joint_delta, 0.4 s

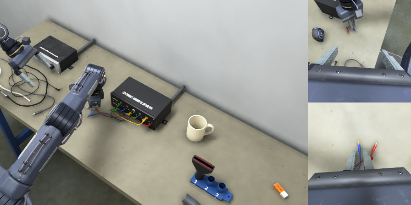R joints -6 58 13 54 -24 81 -121, 598 -95 43, -13 9 -99, 61 79 0, 16. L joints 4 19 21 86 7 61 -64, 503 78 236, 17 -59 -79, -96 -28 0, 110. Torso joints 459. Camera -52 -854 1233, 55 36 -76, 58 -81 3

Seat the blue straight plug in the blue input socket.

R502497498519497482505500
